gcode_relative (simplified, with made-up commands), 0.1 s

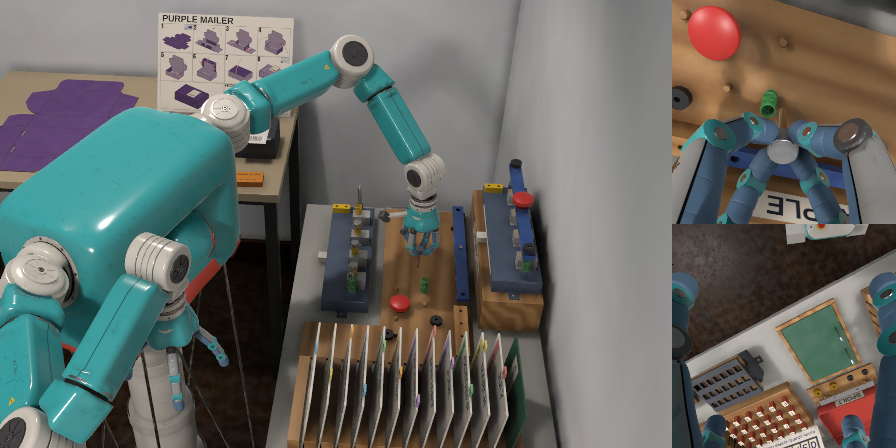R 282 -248 401, 0 0 -100, 79 62 0, 126, tips 0 -73 123, 72 0 123, 0 72 123, -72 0 123. L 395 503 121, 1 0 -100, -99 13 -1, 14, tips 0 13 122, 14 0 122, 0 -14 123, -13 0 123. Base. Camera 896 -935 1388, -35 70 -62, 89 45 1

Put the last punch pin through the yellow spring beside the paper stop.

T2 G91 G1 X-18.5 Y11.8 Z2.4 A0.0 B0.0 C0.0 S0.1
